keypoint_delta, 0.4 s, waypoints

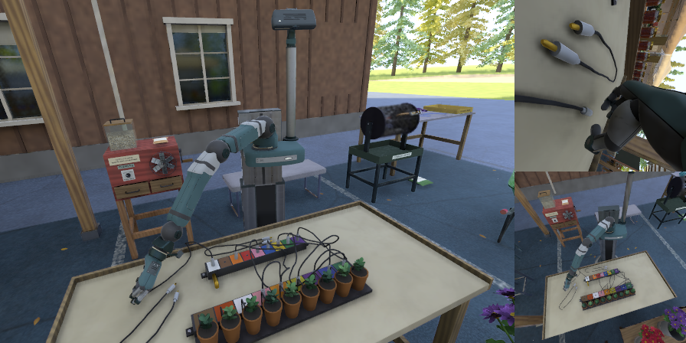R -456 683 644, -73 68 -9, 19 8 -98, 20, tips 17 23 106, 17 72 107, 6 44 74. Base. Camera 712, -2 37 93, 100 5 0

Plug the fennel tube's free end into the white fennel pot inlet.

R506521506499498494497498502t500503500i500495500m500500500 B500500500
